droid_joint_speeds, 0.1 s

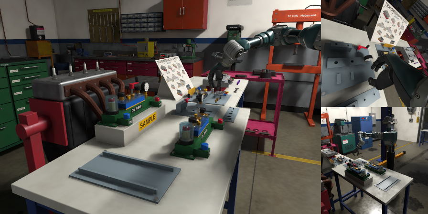R joints 104 77 -114 117 -129 85 -79, 477 -386 142, -1 0 -100, 56 -83 -1, 26, tips 15 26 124, 24 67 125, 6 68 125, -10 40 66, -21 39 59. Torso joints 728. Base. Camera 578 869 392, 15 -95 -28, -99 -15 -1

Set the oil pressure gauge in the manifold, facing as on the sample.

[-0.03, 0.16, 0.03, -0.35, 0.01, -0.76, -0.96, 0.69, 0.000, 0.000, 0.000, 0.000, 0.000, 0.000, 0.000, 0.000, 0.000, 0.000, 0.000, 0.000, 0.000, 0.000, 0.000, 0.000, 0.000, 0.000, 0.00]
